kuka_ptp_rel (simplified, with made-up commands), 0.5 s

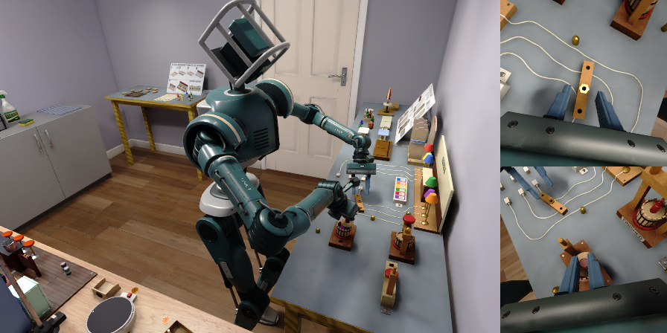R joints 68 35 -95 113 -124 45 17, 413 14 105, 23 57 -79, 93 -38 0, 14. L joints 24 62 -42 102 -93 60 -53, 424 263 52, 15 -50 -85, -96 -28 0, 42. Torso joints 464. Base. Camera 508 -875 777, -41 78 -48, 90 43 -6

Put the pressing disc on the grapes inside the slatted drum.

R: PTP_REL {A1 -2.66, A2 -0.50, A3 -0.66, A4 -0.83, A5 -3.40, A6 -1.04, A7 0.83}
R: GRIP(0.0)
